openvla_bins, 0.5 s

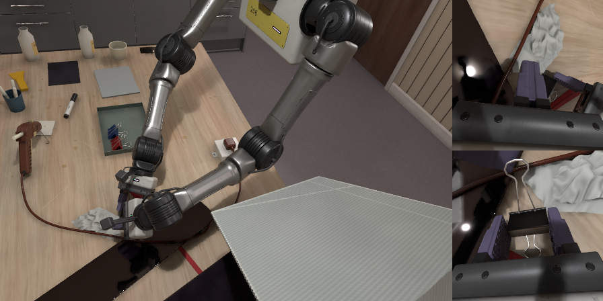R -275 169 990, -26 97 -4, -96 -25 7, 51. L -282 200 910, -76 32 56, -13 -93 36, 0. Base. Camera 1639, 13 -69 -71

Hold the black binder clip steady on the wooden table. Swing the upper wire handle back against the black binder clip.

128 128 128 128 128 128 110 126 111 150 147 143 145 0 128 128 128
